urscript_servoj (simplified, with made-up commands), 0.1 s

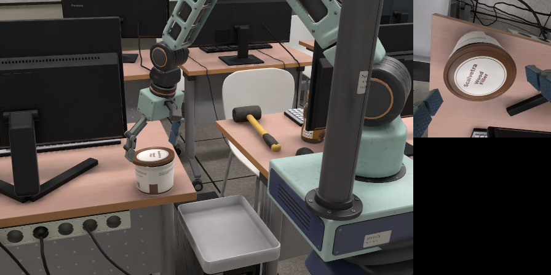R joints -44 36 -7 110 4 18 8, 459 327 829, 24 14 -96, -47 88 1, 134. Torso joints 322. Camera -605 518 1339, 87 -28 -40, -30 -95 1
servoj([-0.7669, 0.6288, -0.1139, 1.9208, 0.0678, 0.3207, 0.1344])
rq_move(7)
set_torso([0.322])

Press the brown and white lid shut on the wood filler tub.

servoj([-0.7681, 0.6452, -0.1159, 1.8967, 0.0662, 0.3532, 0.1360])
